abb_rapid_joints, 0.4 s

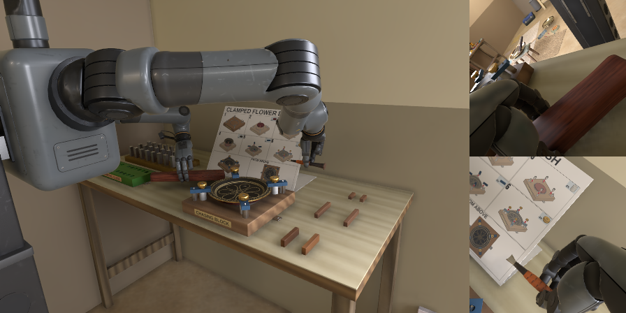R joints 70 73 -89 94 70 -25 38, 688 -281 143, 7 12 -99, 97 24 9, 6, tips 17 38 122, 25 63 124, 6 59 124, -14 43 56. L joints 53 45 -55 71 106 -88 -107, 562 185 43, 7 -6 -100, 70 72 0, 47, tips 17 -16 124, 26 -79 125, 6 -80 125, -14 -43 56. Torso joints 683. Base. Camera -202 -710 469, 74 61 -29, 63 -78 -4
T_ROB_R: MoveAbsJ [70.3,73.5,-89.1,93.7,70.4,-24.7,38.4], vmax, fine, tool0;
T_ROB_R: g_MoveTo 6.2;
T_ROB_R: Set_thumb [17.2,38.4,122.5];
T_ROB_R: Set_index [25.0,62.9,123.9];
T_ROB_R: Set_middle [5.6,59.3,124.0];
T_ROB_R: Set_ring [-13.6,43.0,56.2];
T_ROB_L: MoveAbsJ [52.9,44.9,-55.0,71.3,106.3,-87.7,-106.8], vmax, fine, tool0;
T_ROB_L: g_MoveTo 47.3;
T_ROB_L: Set_thumb [16.5,-15.8,123.9];
T_ROB_L: Set_index [26.5,-78.9,124.7];
T_ROB_L: Set_middle [5.6,-80.2,125.1];
T_ROB_L: Set_ring [-13.5,-42.6,56.2];
Set_torso [682.8];
Set_base [0.0,0.0,0.0];

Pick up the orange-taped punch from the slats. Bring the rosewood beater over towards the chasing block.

T_ROB_R: MoveAbsJ [70.2,73.7,-89.1,93.9,70.3,-24.7,38.4], vmax, fine, tool0;
T_ROB_R: g_MoveTo 0.0;
T_ROB_R: Set_thumb [22.8,71.5,104.4];
T_ROB_R: Set_index [23.2,45.5,116.2];
T_ROB_R: Set_middle [5.6,37.6,111.2];
T_ROB_R: Set_ring [-13.5,43.1,56.1];
T_ROB_L: MoveAbsJ [52.8,45.0,-54.9,71.7,106.3,-87.5,-106.6], vmax, fine, tool0;
T_ROB_L: g_MoveTo 32.5;
T_ROB_L: Set_thumb [21.5,-58.0,109.8];
T_ROB_L: Set_index [24.5,-55.7,119.9];
T_ROB_L: Set_middle [5.6,-56.8,117.9];
T_ROB_L: Set_ring [-13.4,-42.6,56.2];
